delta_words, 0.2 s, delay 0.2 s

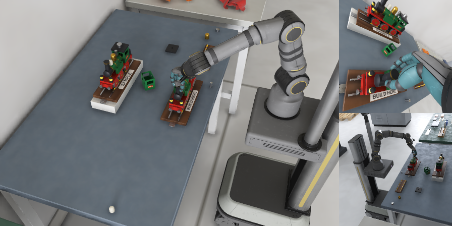R 26 915 981, -1 100 2, -50 -2 86, 28, tips 13 19 105, 20 60 106, 6 59 105. Base. Camera 1061, -1 74 68, 100 1 0

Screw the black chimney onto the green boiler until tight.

R right 1 up 2 near 1 ccw 51 open 1t500500500i500500500m500500500 B500500500
